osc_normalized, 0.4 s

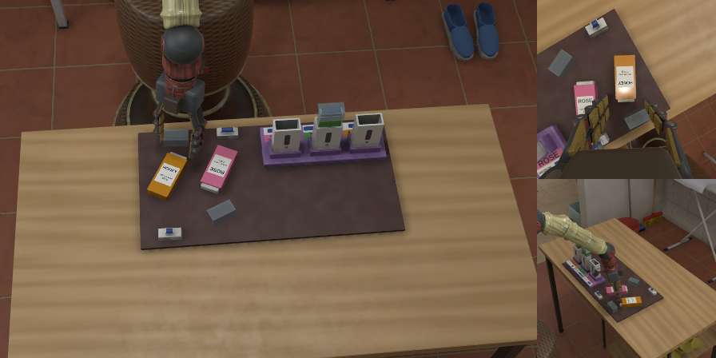R 545 -96 902, 15 -12 -98, -56 -83 1, 73. Camera 1551 -171 2442, -49 14 -86, 21 98 4

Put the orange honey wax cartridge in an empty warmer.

[-0.007, -0.001, -0.064, 0.010, -0.001, -0.007, -0.11]
